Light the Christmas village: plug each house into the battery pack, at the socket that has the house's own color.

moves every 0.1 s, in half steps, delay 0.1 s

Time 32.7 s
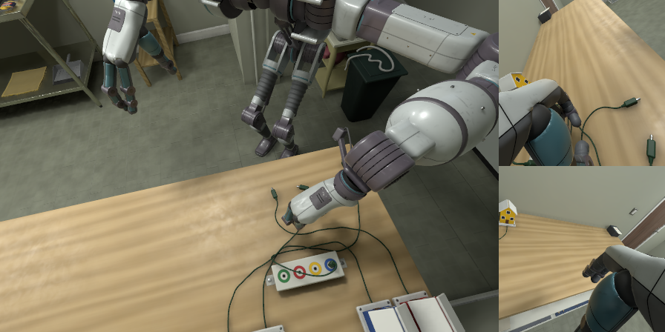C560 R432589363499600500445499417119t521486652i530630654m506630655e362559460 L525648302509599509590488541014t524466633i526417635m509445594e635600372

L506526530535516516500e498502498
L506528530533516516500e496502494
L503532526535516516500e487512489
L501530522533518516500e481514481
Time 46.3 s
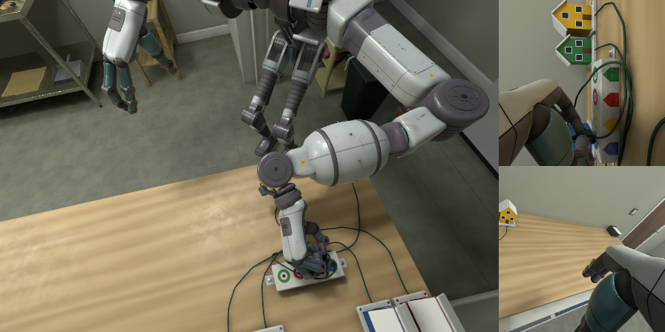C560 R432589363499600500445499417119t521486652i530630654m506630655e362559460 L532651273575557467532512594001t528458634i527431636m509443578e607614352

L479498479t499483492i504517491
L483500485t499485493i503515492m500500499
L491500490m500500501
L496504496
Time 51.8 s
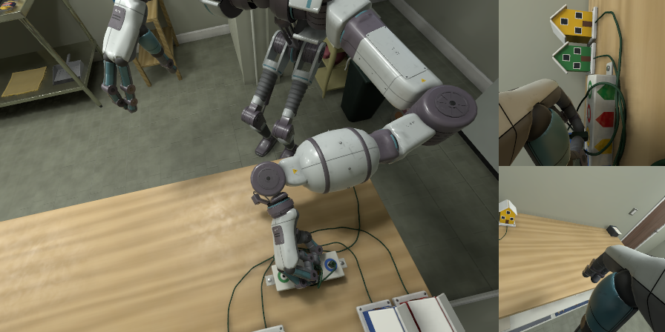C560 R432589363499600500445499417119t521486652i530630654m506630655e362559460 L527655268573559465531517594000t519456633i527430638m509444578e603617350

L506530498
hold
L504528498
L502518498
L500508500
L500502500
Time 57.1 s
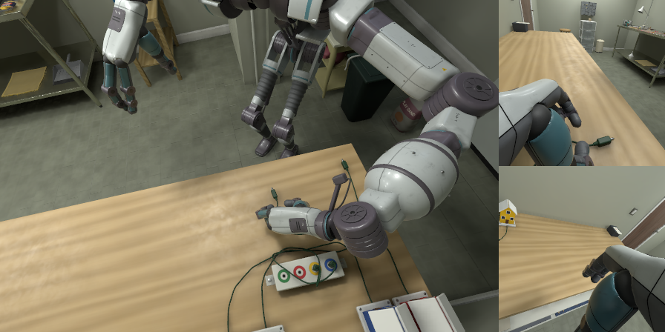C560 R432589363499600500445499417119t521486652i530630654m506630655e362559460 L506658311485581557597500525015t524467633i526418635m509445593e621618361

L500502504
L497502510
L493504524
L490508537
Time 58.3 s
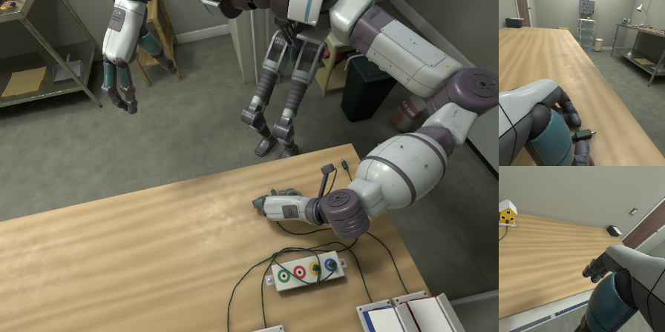C560 R433589363499600500445499417119t521486652i530630654m506630655e362559460 L503667322485581557597500525015t525466633i526418635m509445593e625618364

Lt499497501i500503500
Lt499496501i501505501
hold
Lt498496500i500505500
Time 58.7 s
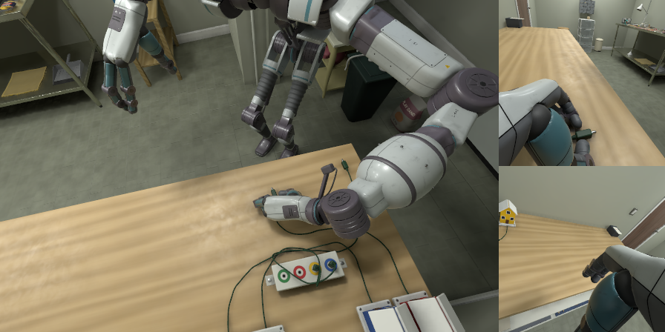C560 R433589363499600500445499417119t521486652i530630654m506630655e362559460 L503667322485581557597500525011t526464633i526421635m509445593e625618364

Li500505500
Li500505500
Lt498497500i500505500
Li501505500
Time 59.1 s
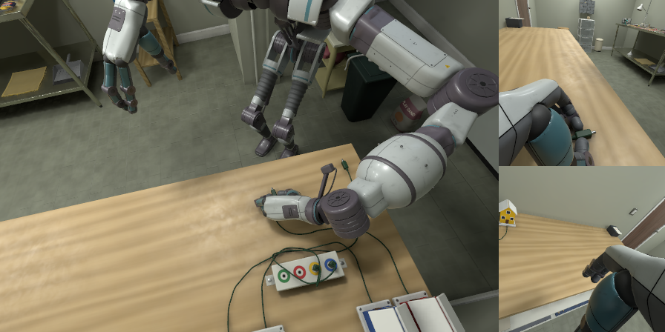C560 R433589363499600500445499417119t521486652i530630654m506630655e362559460 L503667322485581557597500525005t526462633i527427635m509445593e625618364

Lt499496500i501505500
Lt498500500i500501500
Lt498498499i500502498m500500499
Lt499495498i501504497m500501496
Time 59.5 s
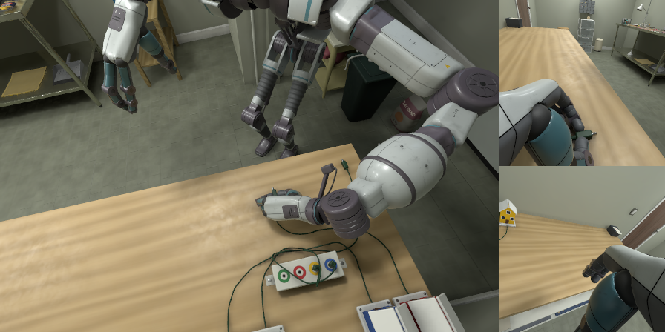C560 R433589363499600500445499417119t521486652i530630654m506630655e362559460 L503667322485581557597500525003t526461633i527430636m509445593e625618364

Lt499493498i501505497
Lm500500496
Lt499493499i501506498m500500496
Lm500500496
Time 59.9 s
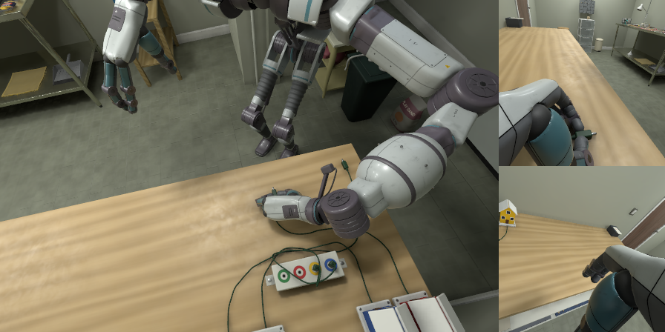C560 R433589363499600500445499417119t521486652i530630654m506630655e362559460 L503667322485581557597500525001t526460632i527431635m509446588e625618364

Li501506497m500500496
Lm500500496
hold
Lt500487495i502512493m500499497
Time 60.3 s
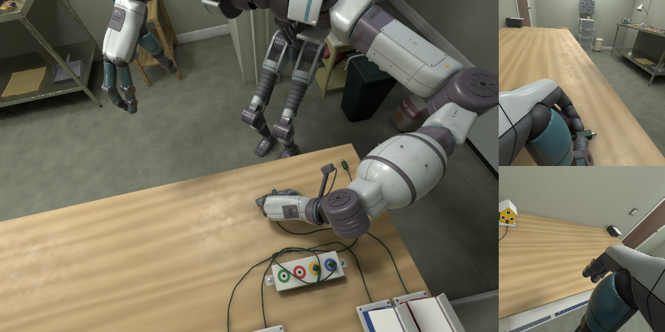C560 R433589363499600500445499417119t521486652i530630654m506630655e362559460 L503667322485581557597500525001t526459632i527431635m509446583e625618364

L498504500t502477489i505521487m500499499
L500496500494498496500t503472485i506525482m500499499
L500484498485492491500t503472484m500499499
L500470494477488485500t503472484i506526481m500499498
L499456486471486483500t503476487i505523484m500500498
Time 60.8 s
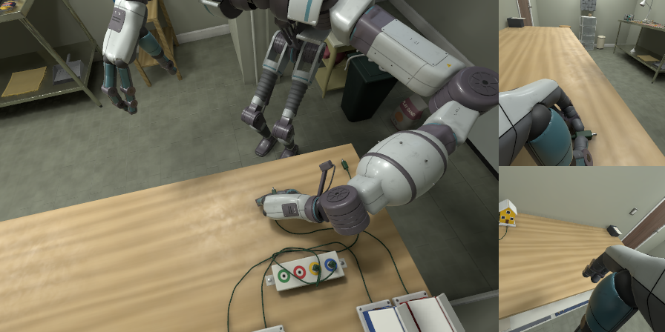C560 R432589362499600500445500417119t521486652i530630654m506630655e362559460 L503666321486584553596498528000t525459633i527431636m509444580e626616365

L499448478469486482500t502480490i504520487m500500498
L500450468467484480500t503481490
L500456460467484480500t502485493i503516490
L500460454467484480500t502482491i503519488
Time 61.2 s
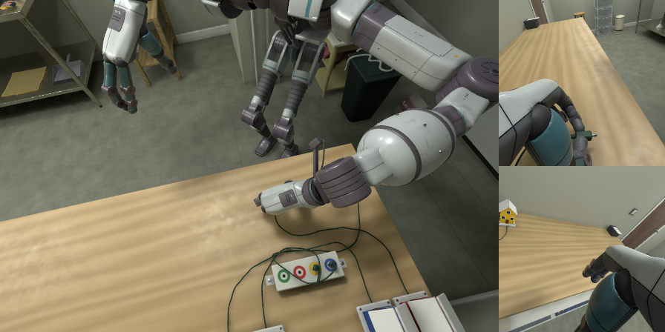C560 R433589363499600500445499417119t521486652i530630654m506630655e362559460 L503657316494594533592493538000t525458633i528431636m509444578e628611365

L499464450467484482500t503479490i504521486
L501468450467484480500t504477488i505523484
L503472448467484480500t504474485i505526481
L503476446467486480500t505472483i506528479m500500501
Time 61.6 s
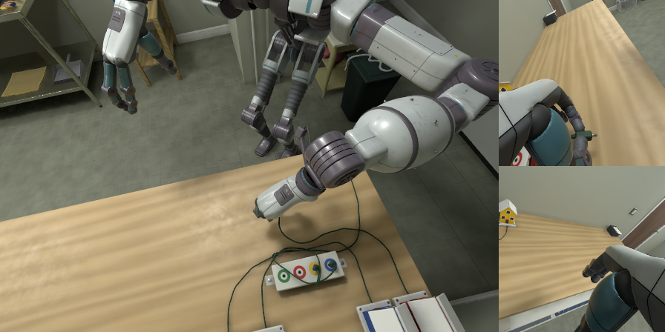C560 R432589363499600500445499417119t521486652i530630654m506630655e362559460 L504650305504599510586491551000t524458633i528431636m509444578e625610363

L503480446467486480500e477494481
L505484446467484480500
L507488444465484480500
L509492443465484478500
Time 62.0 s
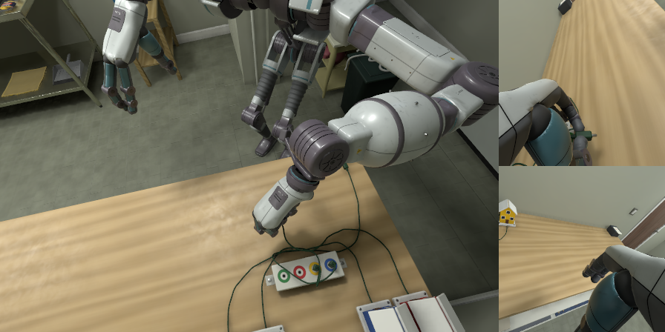C560 R433589363499600500445499417119t521486652i530630654m506630655e362559460 L505645293518598489578492562000t524458633i527431637m509444579e620609359

L511496443467484478500
L513498445467484480500
L517504445467486480500
L519510447467486478500
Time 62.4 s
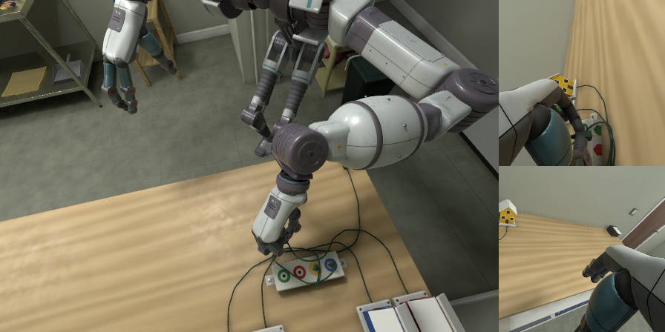C560 R432589363499600500445499417119t521486652i530630654m506630655e362559460 L508643280534589470570498572000t524458633i527431637m509444579e614610355

L523516451467484478500
L524522457467484478500
L524524467467484478500e486512493
L521524477467484480500e484514493
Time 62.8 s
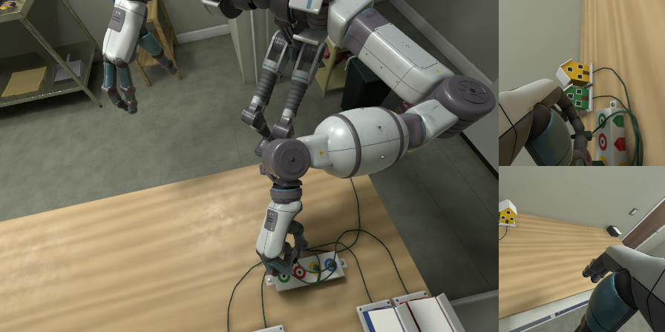C560 R432589363499600500445499417119t521486652i530630654m506630655e362559460 L513644270549575456561506579000t524458633i527431637m509444579e610613353

L513518487471488481500
L506516496481492485500
L504508500489494491500
Lt505473484i506527479
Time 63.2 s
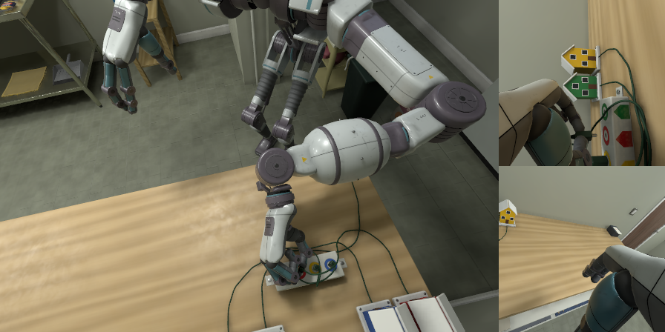C560 R433589363499600500445499417119t521486652i530630654m506630655e362559460 L517647266562559448555515582000t524458633i527431637m509444579e607616352

L500504500498500498500t505477487i505524483m500500498
L500502500t504480490i504521486m500499497
Lt503484493i503517489
Lt503487494i503515491
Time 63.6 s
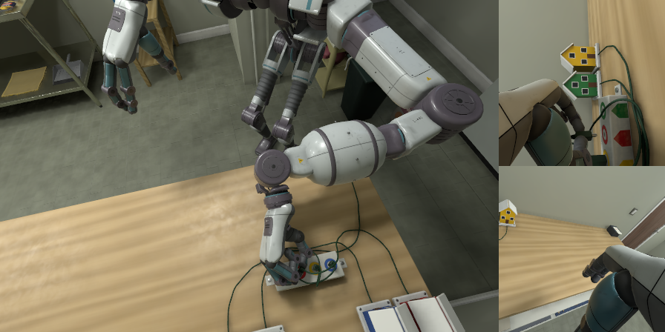C560 R433589363499600500445499417119t521486652i530630654m506630655e362559460 L517647266563556447555516582000t525458633i527431637m509444578e606617351

L500504500m500501501
L500508500498500502500
L500512500
L500512500498498502500
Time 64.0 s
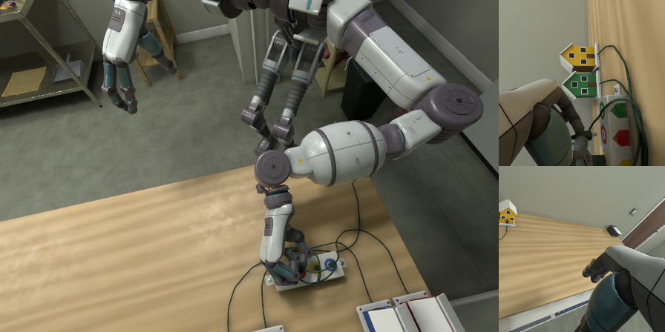C560 R432589363499600500445499417119t521486652i530630654m506630655e362559460 L517648266563556447555516582001t525458633i527431637m509444577e606617352

L500512500
L500510500
L500510500t503486494m500500501
L500510500
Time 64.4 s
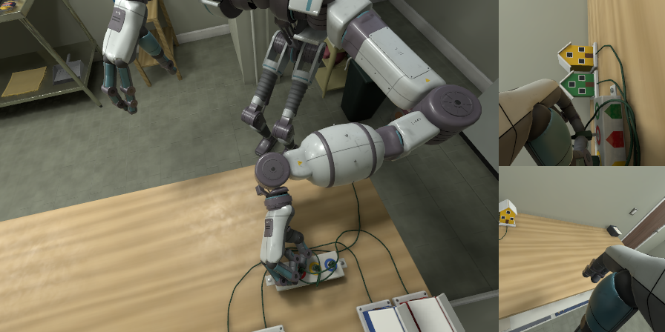C560 R432589363499600500445499417119t521486652i530630654m506630655e362559460 L517651266563557447554517582001t525459633i527431637m509444577e606618352

L500512500
L500516498t503485493i503516490m500500501
L502520498t502481491i504519488
L502526498t502478489i504522486
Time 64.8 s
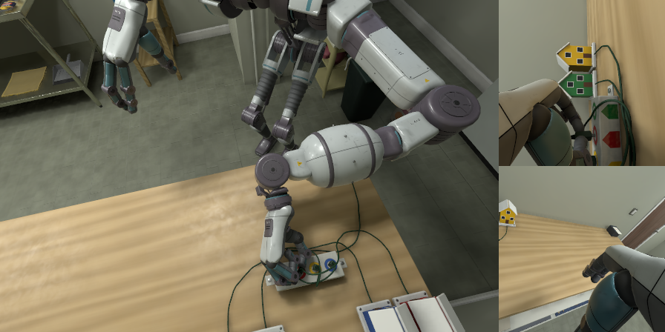C560 R433589363499600500445499417119t521486652i530630654m506630655e362559460 L517652266563557447554518582000t525458633i528431637m509444578e606619352

L504528498t504476487i504524483
L504526498t506473485i506527481
L504522498t507471483i507529478
hold
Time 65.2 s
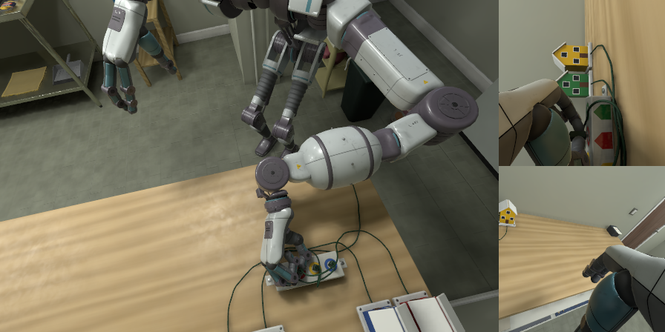C560 R432589363499600500445499417119t521486652i530630654m506630655e362559460 L517655266563557447554518582000t521457633i527431637m509444579e606620352

hold
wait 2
L502510500
L500506500
L500502500
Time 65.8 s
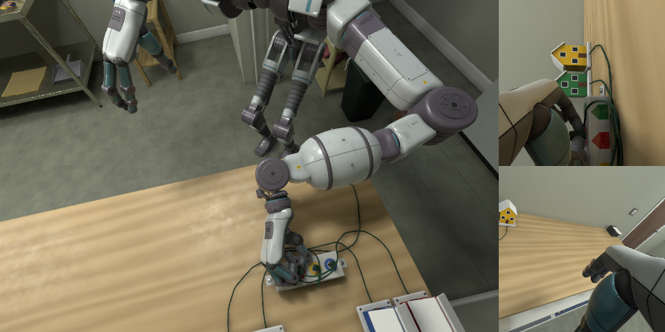C560 R432589363499600500445499417119t521486652i530630654m506630655e362559460 L517656266563557447554518582000t521457633i527430637m509444579e606620352

L502498500
L502500500t506480489i505521485m500501503
Lt504496498i501502494m500502509
Lt503508502i499489498m500501508
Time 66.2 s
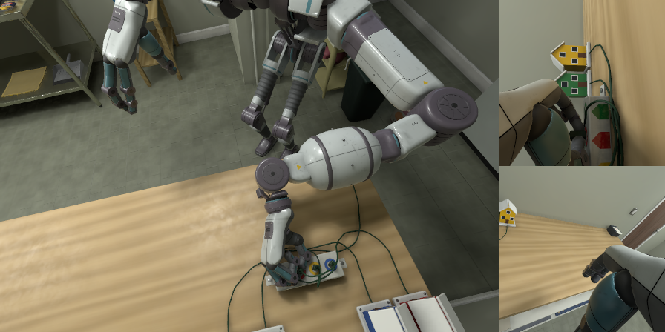C560 R432589363499600500445499417119t521486652i530630654m506630655e362559460 L517656266563557447554517582000t521457633i527430637m509444579e606620352

Lt503511503i499487499m500500508
Lt502511502i498487500m499500507
Lt501507500i499495500
hold
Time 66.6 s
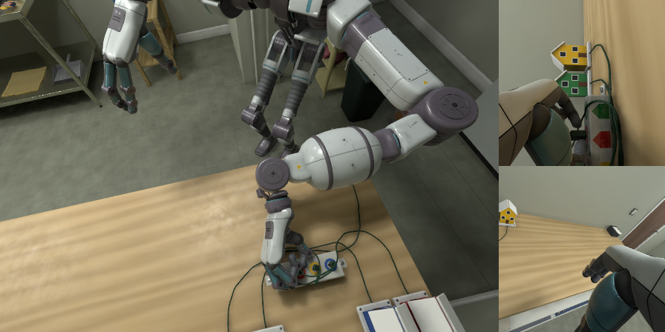C560 R433589363499600500445499417119t521486652i530630654m506630655e362559460 L517655266563557447554517582013t523465634i526418635m509446591e606620352

hold
L498502500t502502500
L494502502m501499501
L486498509t502501500
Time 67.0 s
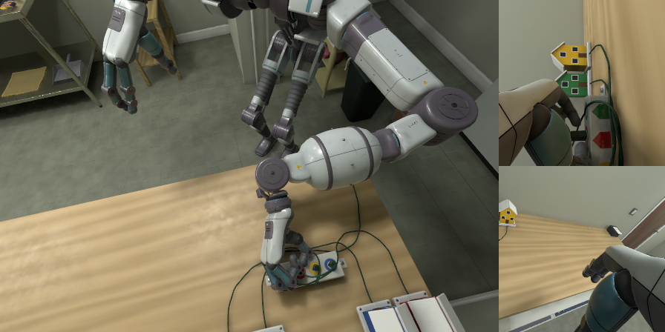C560 R433589363499600500445499417119t521486652i530630654m506630655e362559460 L517655266563557447554517582016t523468633i526416635m508446593e606620352

L479494517502502502500i500501500e488496493
L472486530508506506500t502499500m500500499e494490494
L470478540517510509500t500499500e506484500
L483472551525514513500t499498500
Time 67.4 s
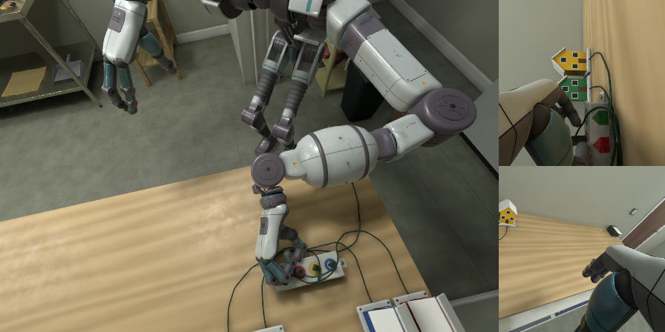C560 R432589363499600500445500417119t521486652i530630654m506630655e362559460 L513654269561559447555516582017t525468633i526417635m509445593e605620351

L501470556529516515500
L521474559531516516500
L535480558533516516500
L545484554535516516500
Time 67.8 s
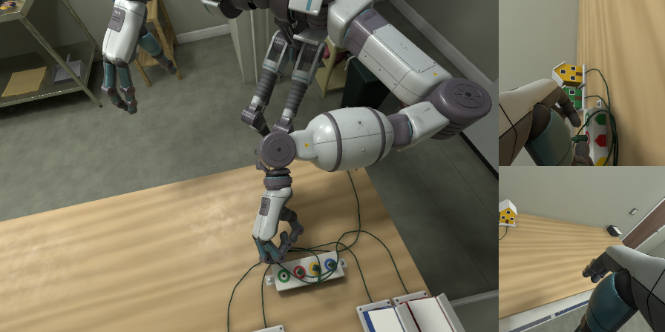C560 R432589363499600500445499417119t521486652i530630654m506630655e362559460 L512649281550573453563507578015t524467633i526417635m509445593e612615355

L549488552535518518500
L553492549533518518500
L555494549533516518500
L557496547535516518500
